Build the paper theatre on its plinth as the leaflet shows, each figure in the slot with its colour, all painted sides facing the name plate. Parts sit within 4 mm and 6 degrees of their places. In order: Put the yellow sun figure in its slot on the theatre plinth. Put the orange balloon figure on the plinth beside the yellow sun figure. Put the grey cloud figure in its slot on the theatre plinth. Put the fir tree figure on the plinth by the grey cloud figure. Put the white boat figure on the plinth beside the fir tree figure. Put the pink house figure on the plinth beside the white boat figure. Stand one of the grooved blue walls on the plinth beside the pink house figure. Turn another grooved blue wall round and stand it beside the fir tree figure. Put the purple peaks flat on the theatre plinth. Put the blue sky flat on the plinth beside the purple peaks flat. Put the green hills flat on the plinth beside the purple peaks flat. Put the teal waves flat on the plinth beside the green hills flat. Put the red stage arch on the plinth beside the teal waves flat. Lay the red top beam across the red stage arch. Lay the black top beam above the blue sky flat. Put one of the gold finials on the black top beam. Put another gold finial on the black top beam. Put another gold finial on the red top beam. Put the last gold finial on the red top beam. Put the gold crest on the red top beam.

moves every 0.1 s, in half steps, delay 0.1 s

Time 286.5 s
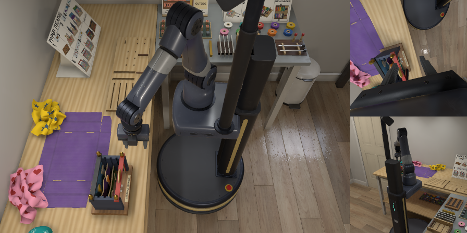C556 R463761390498600501600502498060e508654444

done
